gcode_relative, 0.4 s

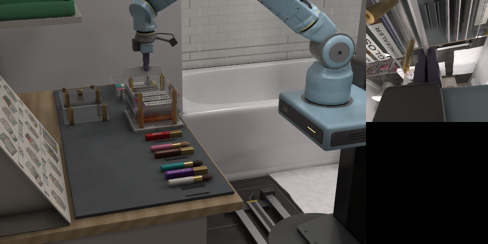R 620 -210 146, 2 0 -100, -1 -100 0, 2. Base. Camera 967 1447 665, -25 -89 -39, -96 28 -1

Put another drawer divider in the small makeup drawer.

G91 G1 X1.5 Y77.5 Z40.5 A-0.1 B-1.7 C0.1 S0.0
